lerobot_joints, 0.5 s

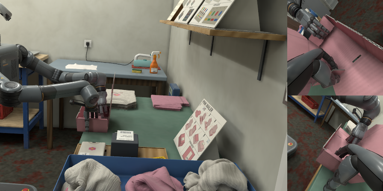R joints 55 52 -52 87 103 -70 -56, 590 -131 39, 0 -1 -100, -4 100 0, 89, tips 16 -7 124, 28 99 125, 6 99 125, -17 99 121. L joints 44 36 -37 91 66 -75 -47, 628 111 25, 21 19 -96, -9 98 17, 28, tips 15 -31 123, 23 -44 116, 6 -107 123, -13 -45 108. Torso joints 588. Base. Camera 848 -1641 626, 1 97 -26, 100 1 8
{"right_j1.pos": 55.1, "right_j2.pos": 51.9, "right_j3.pos": -51.9, "right_j4.pos": 87.3, "right_j5.pos": 103.4, "right_j6.pos": -69.7, "right_j7.pos": -55.7, "right_grip.pos": 93, "right_thumb_x.pos": 16.4, "right_thumb_y.pos": -6.5, "right_thumb_z.pos": 123.8, "right_index_x.pos": 28.4, "right_index_y.pos": 99.2, "right_index_z.pos": 125.1, "right_middle_x.pos": 5.6, "right_middle_y.pos": 99.4, "right_middle_z.pos": 125.0, "right_ring_x.pos": -17.3, "right_ring_y.pos": 99.4, "right_ring_z.pos": 121.3, "left_j1.pos": 43.6, "left_j2.pos": 36.4, "left_j3.pos": -37.3, "left_j4.pos": 90.7, "left_j5.pos": 65.6, "left_j6.pos": -75.2, "left_j7.pos": -46.9, "left_grip.pos": 30, "left_thumb_x.pos": 14.6, "left_thumb_y.pos": -30.7, "left_thumb_z.pos": 122.6, "left_index_x.pos": 23.4, "left_index_y.pos": -44.0, "left_index_z.pos": 115.6, "left_middle_x.pos": 5.6, "left_middle_y.pos": -107.2, "left_middle_z.pos": 122.6, "left_ring_x.pos": -12.7, "left_ring_y.pos": -45.1, "left_ring_z.pos": 108.5, "t1.pos": 587.9, "forward.pos": 0.0, "left.pos": 0.0, "turn_left.pos": 0.0}

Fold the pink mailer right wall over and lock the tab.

{"right_j1.pos": 55.2, "right_j2.pos": 50.2, "right_j3.pos": -52.7, "right_j4.pos": 85.5, "right_j5.pos": 102.3, "right_j6.pos": -69.3, "right_j7.pos": -55.9, "right_grip.pos": 92, "right_thumb_x.pos": 16.5, "right_thumb_y.pos": -6.1, "right_thumb_z.pos": 123.9, "right_index_x.pos": 28.5, "right_index_y.pos": 98.5, "right_index_z.pos": 125.4, "right_middle_x.pos": 5.6, "right_middle_y.pos": 97.7, "right_middle_z.pos": 125.3, "right_ring_x.pos": -17.2, "right_ring_y.pos": 99.4, "right_ring_z.pos": 121.3, "left_j1.pos": 43.8, "left_j2.pos": 35.7, "left_j3.pos": -38.1, "left_j4.pos": 88.5, "left_j5.pos": 65.8, "left_j6.pos": -75.5, "left_j7.pos": -47.4, "left_grip.pos": 14, "left_thumb_x.pos": 16.1, "left_thumb_y.pos": -44.4, "left_thumb_z.pos": 119.0, "left_index_x.pos": 22.6, "left_index_y.pos": -38.5, "left_index_z.pos": 112.2, "left_middle_x.pos": 5.6, "left_middle_y.pos": -113.4, "left_middle_z.pos": 122.0, "left_ring_x.pos": -12.6, "left_ring_y.pos": -39.6, "left_ring_z.pos": 106.6, "t1.pos": 587.1, "forward.pos": -0.1, "left.pos": 0.0, "turn_left.pos": 0.0}
